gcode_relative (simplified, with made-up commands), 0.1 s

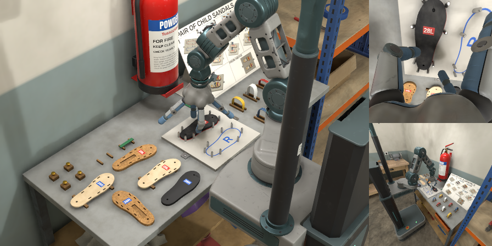R 444 -97 67, 2 4 -100, -80 60 1, 63, tips 0 -42 157, 123 0 139, 0 40 157, -124 0 139. Base. Camera -504 1022 1263, 52 -58 -63, -74 -67 0

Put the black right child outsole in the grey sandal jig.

G91 G1 X-7.2 Y11.8 Z2.5 A-0.2 B0.1 C-7.2 S70.3
